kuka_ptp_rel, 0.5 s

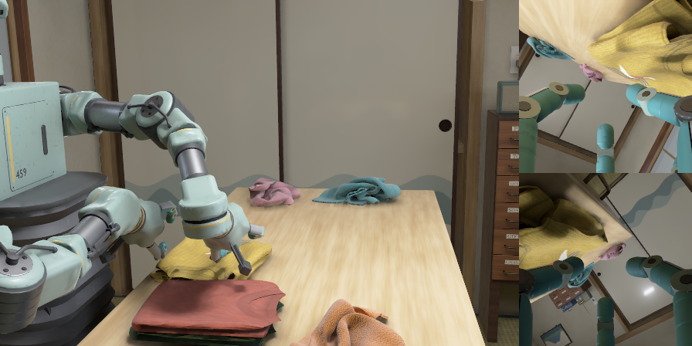R joints 57 38 -78 132 -124 41 147, 336 69 918, 0 90 -43, -36 40 85, 47, tips 0 -32 146, 27 16 147, -27 16 147. L joints 95 -24 -135 52 -152 161 -126, 505 56 918, -1 90 -43, -47 -38 -80, 46, tips 0 32 147, 27 -16 147, -27 -15 147. Torso joints 322. Base. Camera 796 -1118 1290, -20 96 -20, 98 19 -3

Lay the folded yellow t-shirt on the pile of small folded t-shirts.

R: PTP_REL {A1 9.80, A2 -0.52, A3 -1.55, A4 3.86, A5 -3.27, A6 16.04, A7 6.19}
R: GRIP(50.0)
L: PTP_REL {A1 1.22, A2 6.55, A3 16.17, A4 6.40, A5 -1.38, A6 -3.97, A7 10.32}
L: GRIP(49.4)
